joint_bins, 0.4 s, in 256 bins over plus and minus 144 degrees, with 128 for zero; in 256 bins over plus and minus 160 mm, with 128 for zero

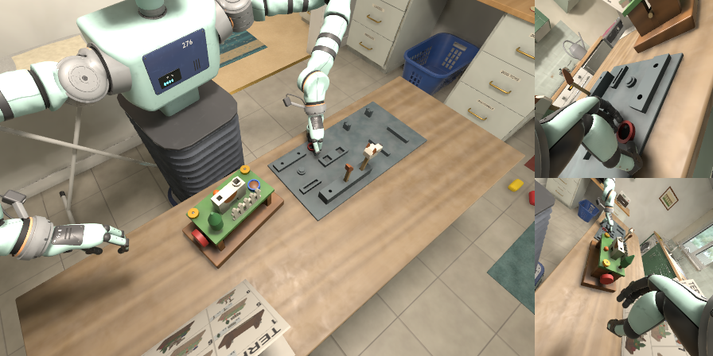R joints 45 109 -38 104 156 -71 -34, 428 -392 189, 0 0 -100, 53 85 0, 29, tips 12 18 104, 20 60 105, 5 60 105. L joints 83 78 -98 126 52 -43 74, 451 200 7, 0 0 -100, -87 50 0, 22, tips 13 -15 90, 14 -62 92, 5 -37 63. Torso joints 230. Base. Camera 767 -285 699, -40 37 -84, 69 73 -1

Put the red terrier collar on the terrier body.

128 128 128 128 128 128 128 93 128 128 128 128 128 128 128 128 128 128 128 128 128 128 128 128 49 128 126 128 128 133 128 128 128 128 128 128 128 128
